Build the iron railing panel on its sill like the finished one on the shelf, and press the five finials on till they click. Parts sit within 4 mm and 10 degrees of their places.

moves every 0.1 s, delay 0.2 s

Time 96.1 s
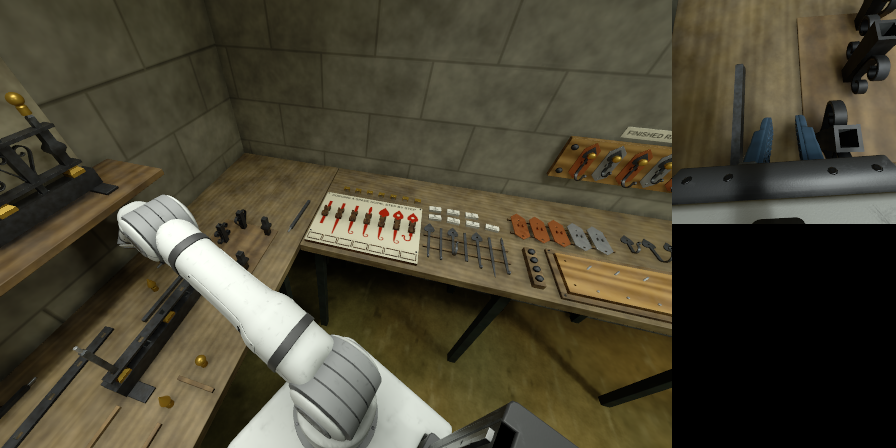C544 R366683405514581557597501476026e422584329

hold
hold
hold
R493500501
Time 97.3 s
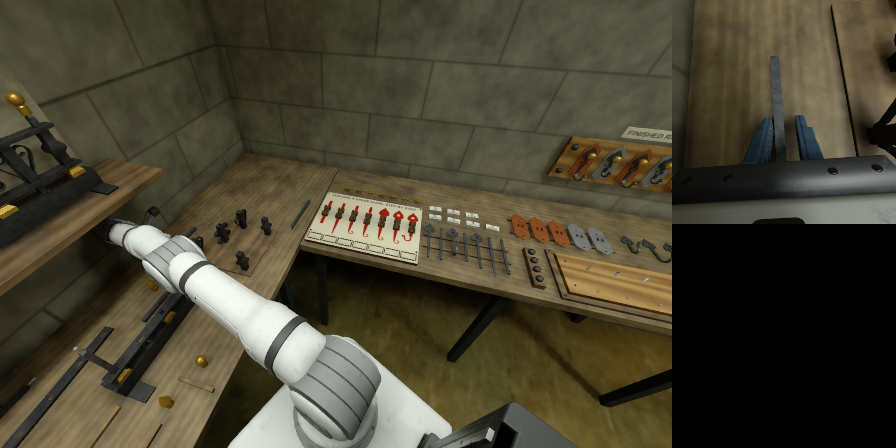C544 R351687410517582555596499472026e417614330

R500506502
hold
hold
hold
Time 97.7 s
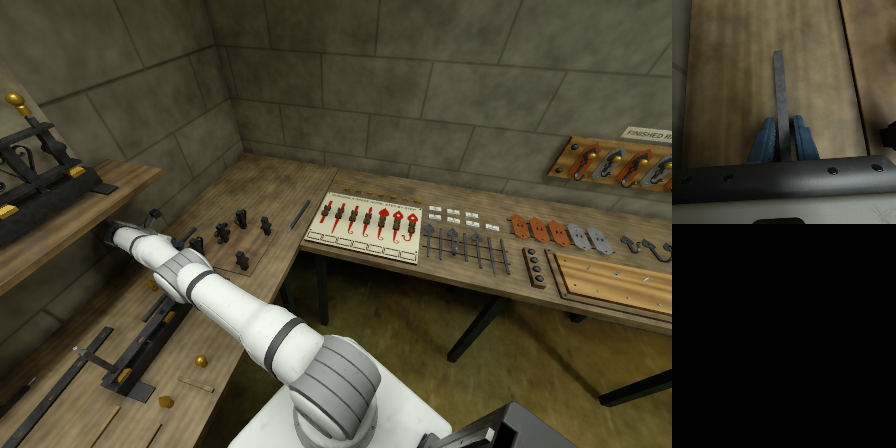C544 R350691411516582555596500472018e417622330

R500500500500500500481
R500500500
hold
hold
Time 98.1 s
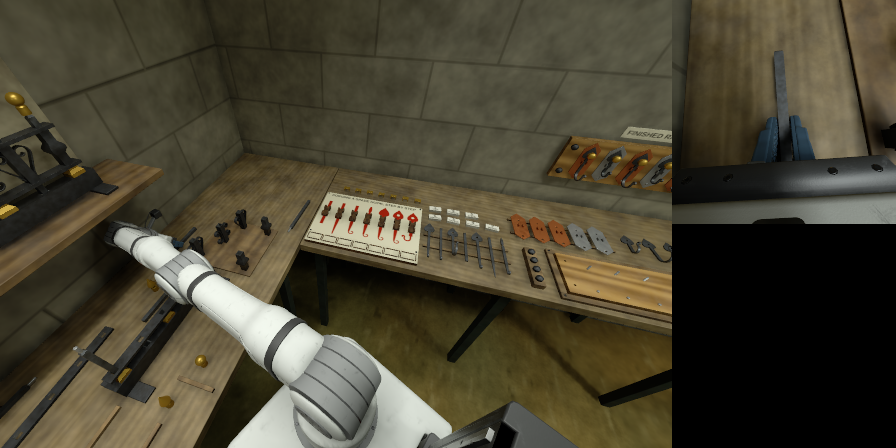C544 R350691411516582555596500472012e417623330

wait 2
R500496500
R500492500
R501490500501499499500
R501492498501497499500
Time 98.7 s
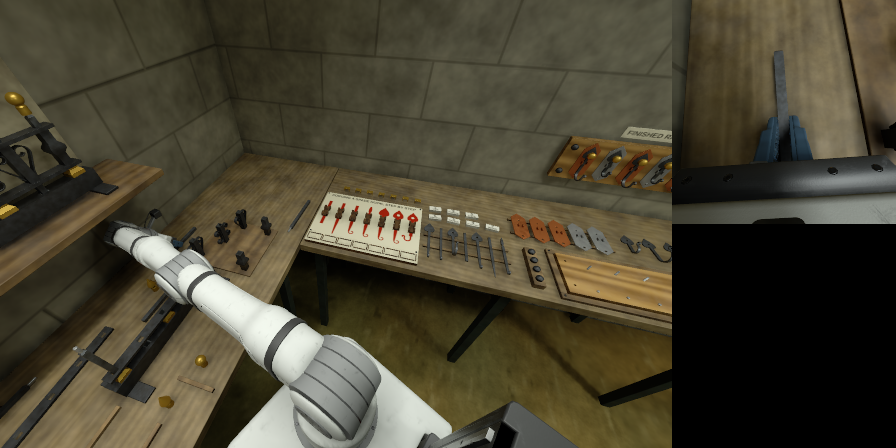C544 R350690411516582555596500472011e418623330

R500493497500494499500
R502494495499492498500
R504494492499490498500
R505494489499487499500
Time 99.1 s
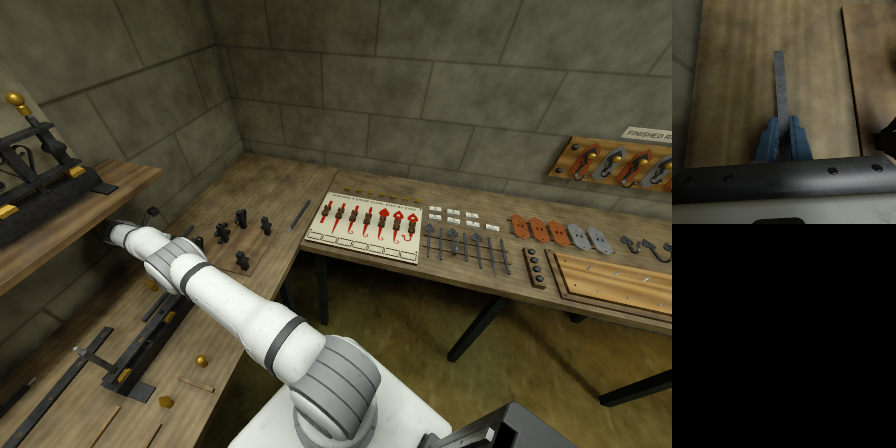C544 R350687410514582556597499478011e417612330

R506493485498485499500
R508492482497483500500
R510489477496483502500
R512486470494484504500
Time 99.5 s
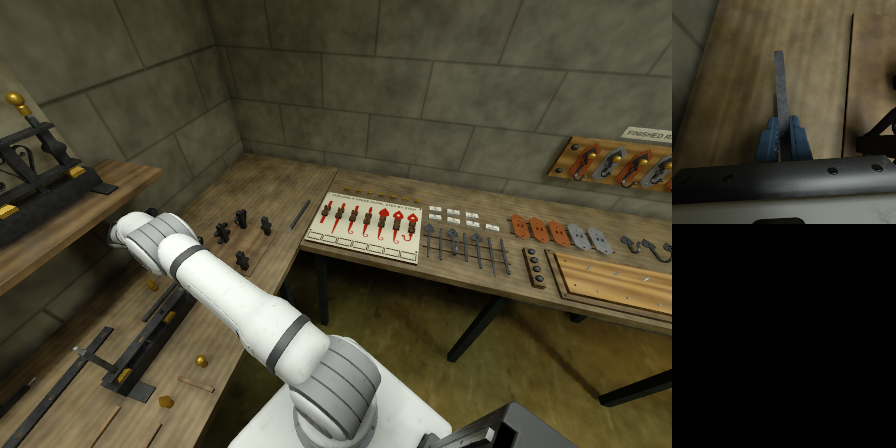C544 R352686406506582556600497495011e419594329

R515483462490488507500
R518480455487493510500
R518476452484502510500
R516474451481510508500
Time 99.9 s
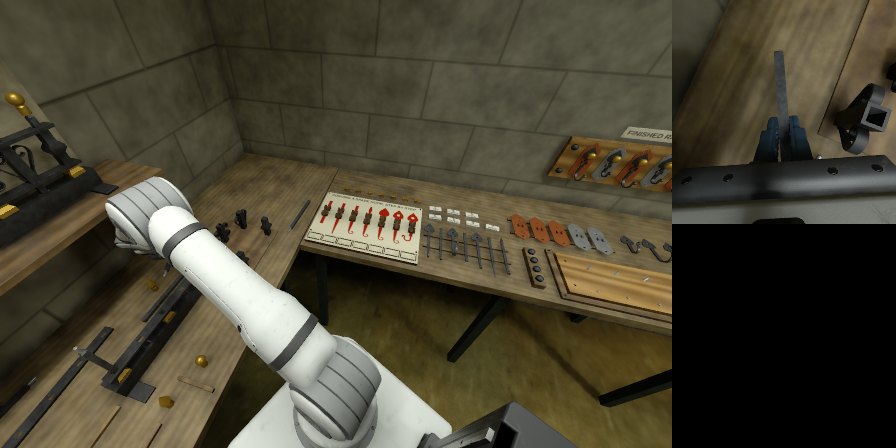C544 R358679391486588546598506519011e426571325

R511474451479515506500
R510474452477516504500
R510472449473514502500
R509470445469512501500
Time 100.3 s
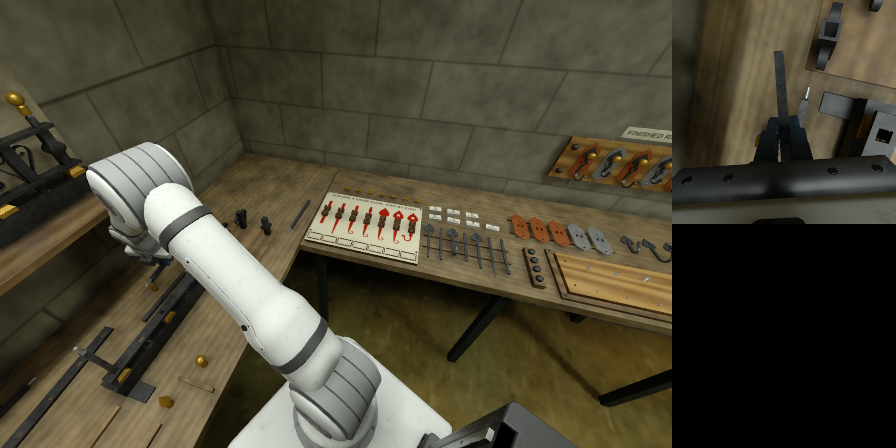C544 R364668370480595523598520500011e435553319

R508467442466508501500
R508466440464504502500
R508467440463501503500
R508468441463498503500
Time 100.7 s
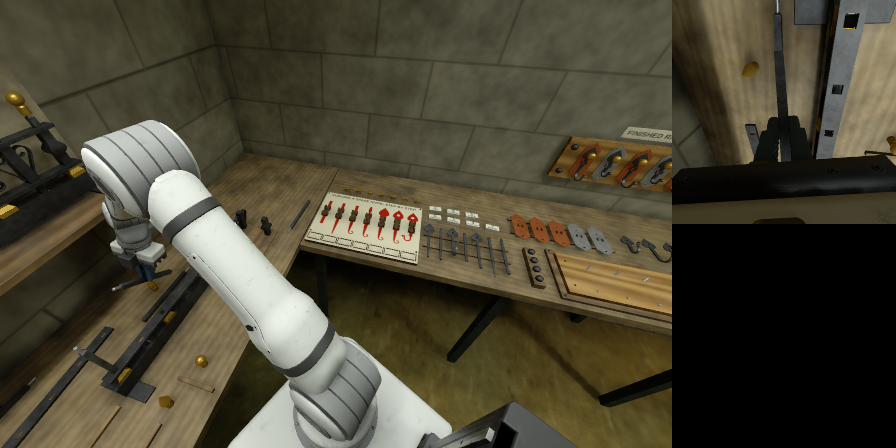C544 R369655347480596483596516477011e442544315

R508474446465498503500
R509481453468498502500
R508491464474499501500
R506499475480500500500
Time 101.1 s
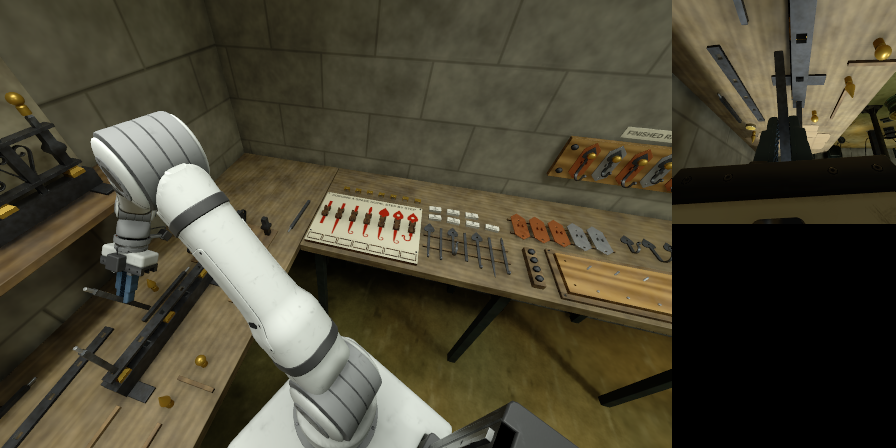C544 R373643323477575438596507472011e446541316

R504505486488500500500
R502508494494499500500
R501505498
hold
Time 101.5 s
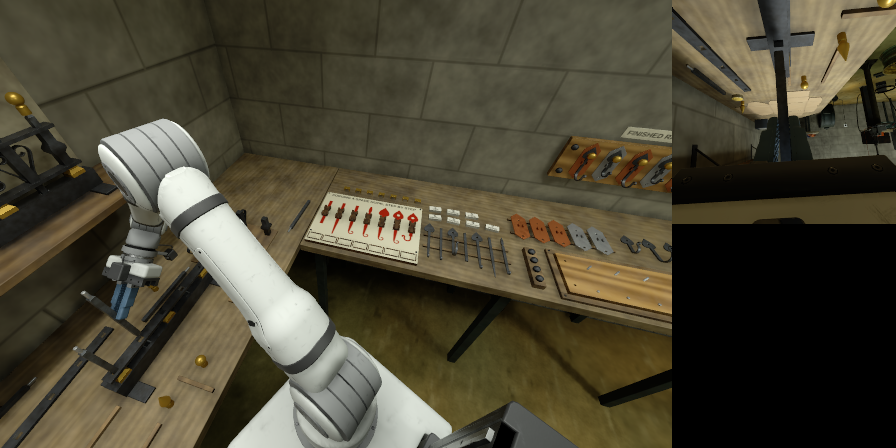C544 R375644314477558422596500472011e443545319

hold
R499502499
R497506499
R498507500499500500500
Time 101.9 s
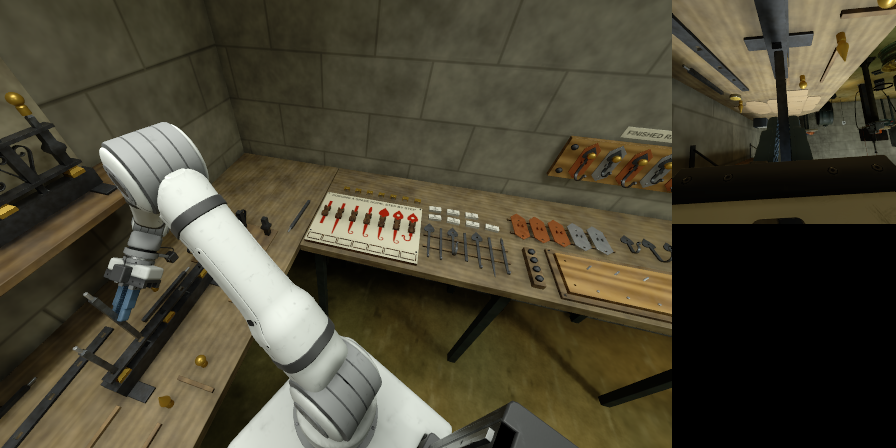C544 R375645314478557421596500472011e442546320

R500506500
R500506500
R500508500
R500511500
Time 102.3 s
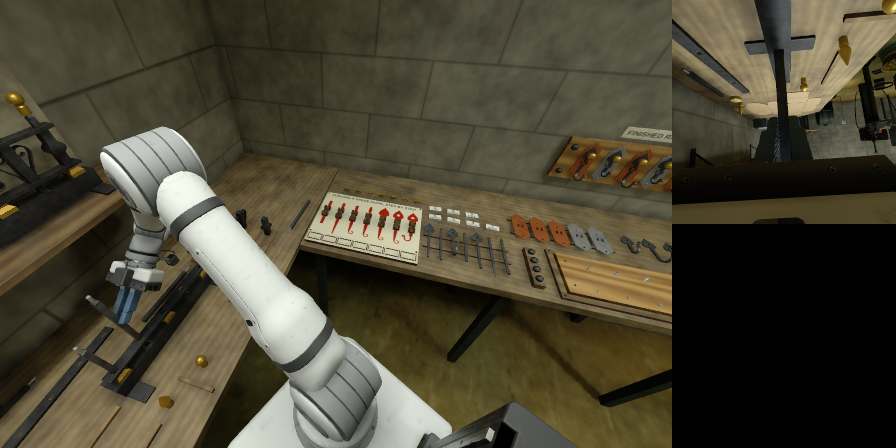C544 R375648314478557421596499472011e441548321

R501513500
R500514500
R500514500
R500514500
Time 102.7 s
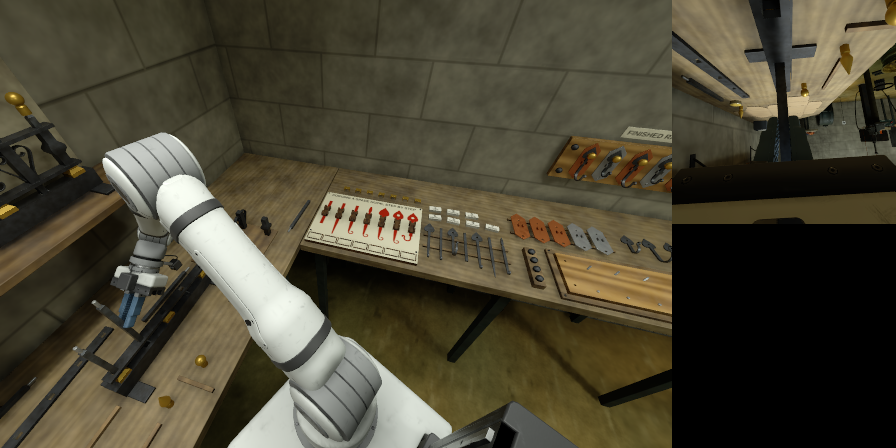C544 R375653314478557421596499472011e439551322

R501514500
R501516500
R501516500
R500513500
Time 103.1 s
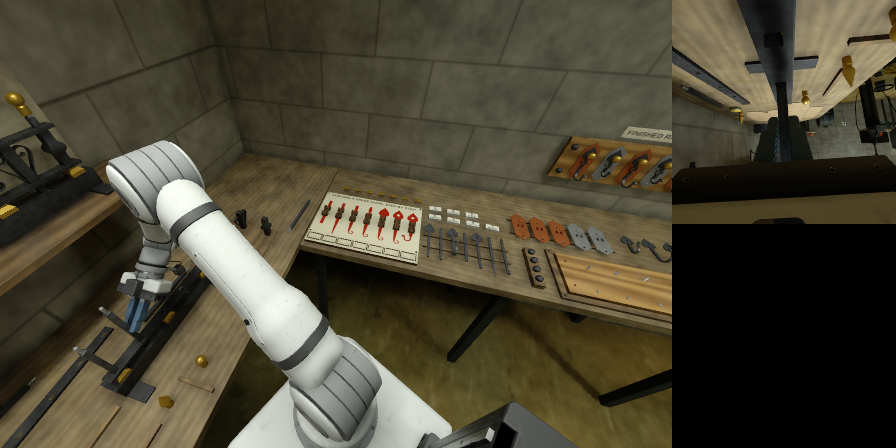C544 R375660314478557421596499472011e437554324

R500510500
R500505500
hold
hold
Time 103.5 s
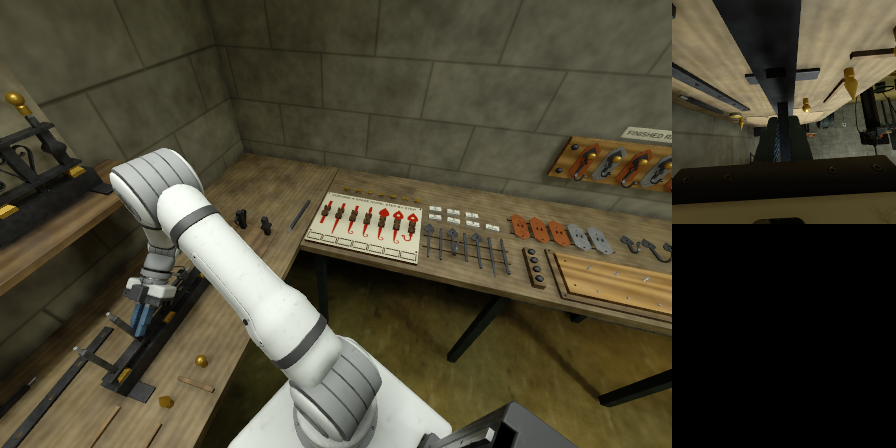C544 R375665314478557421596499472011e435558325

R501500500500500500515
hold
hold
R500500500
hold
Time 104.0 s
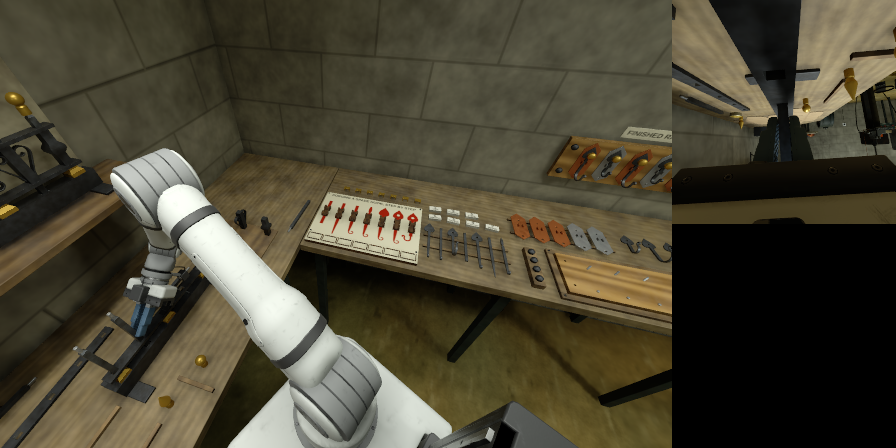C544 R375665314477557421596499472016e435559326

hold
R501499502
R502498508
R504495516501500500510
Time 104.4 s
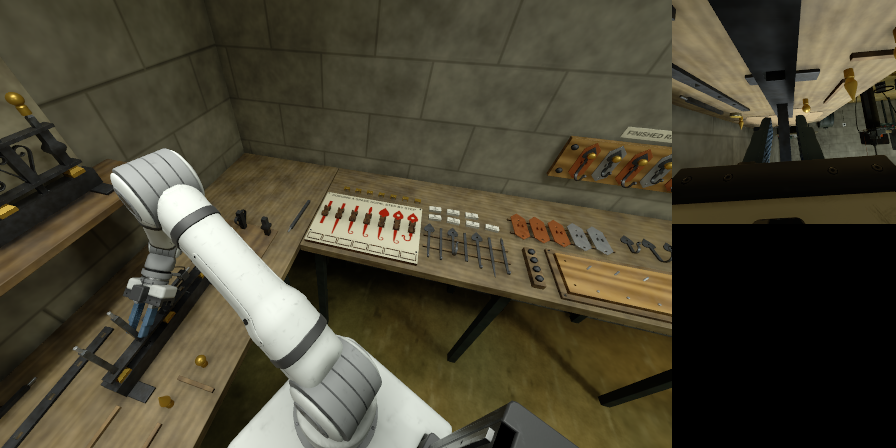C544 R375665314478557421596499472026e434559326

R506493525501500499500
R501493535502501499500
R491497543505502498500
R483503549508502497500
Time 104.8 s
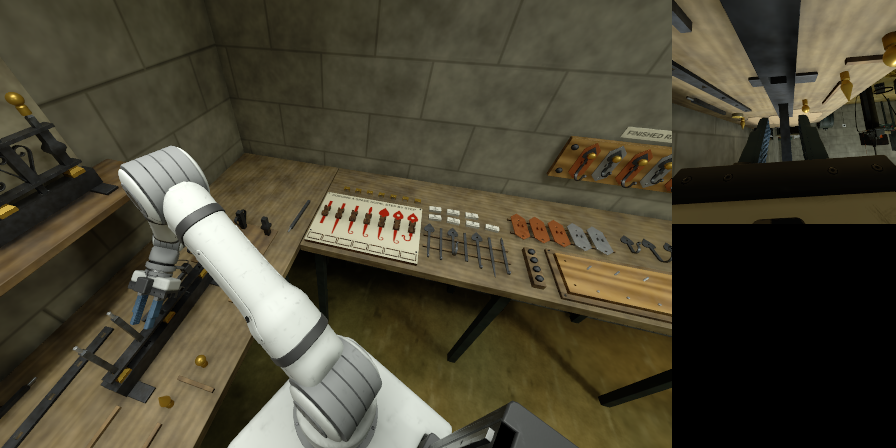C544 R376664320478558421596499472036e437559328

R479510553511502497500
R480519554513501497500
R483526550514500496500
R487527540514499496500
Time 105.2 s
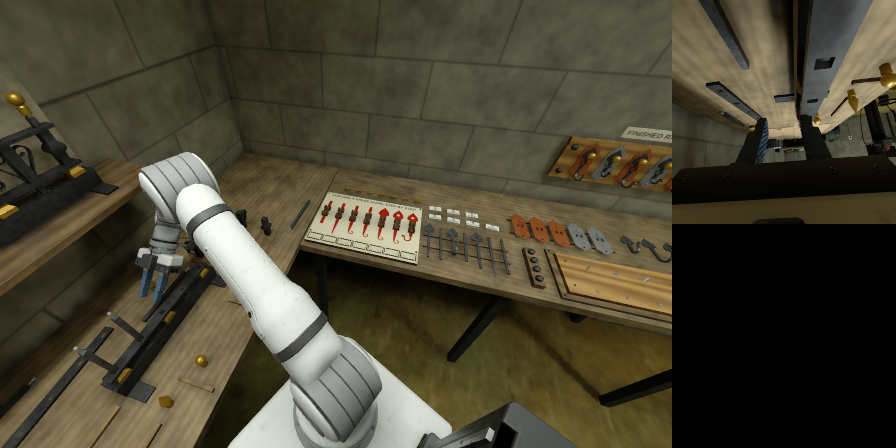C544 R370665341478566429595499470036e436566335

R490524527512497497500
R493519514508497499500
R496515504504499500500
R499510499
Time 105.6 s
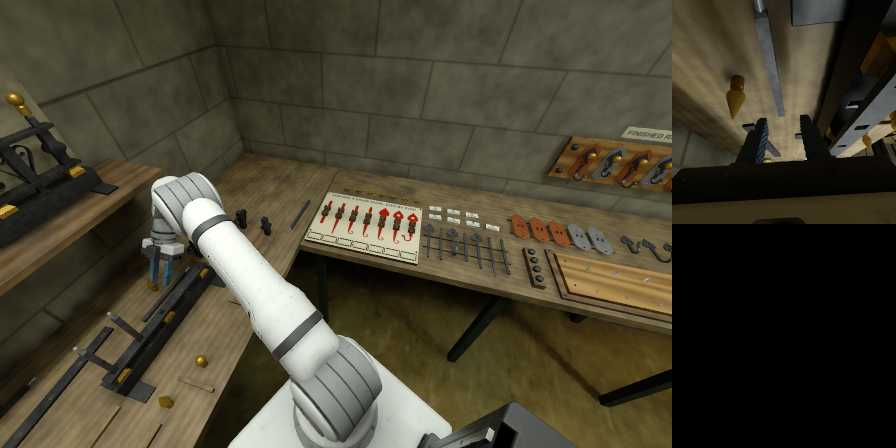C544 R364675358484580442596499472036e432579339

hold
hold
hold
R499505498
